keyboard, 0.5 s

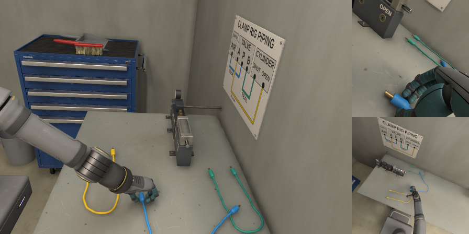R -47 557 524, 1 98 22, 97 -6 22, 18, tips 13 24 104, 20 55 105, 5 54 105. Base. Camera 571, 4 48 87, 100 -9 0

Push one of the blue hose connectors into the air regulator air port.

> f1 w1 q1 x18 index 0 -8 0 middle 0 -2 -1
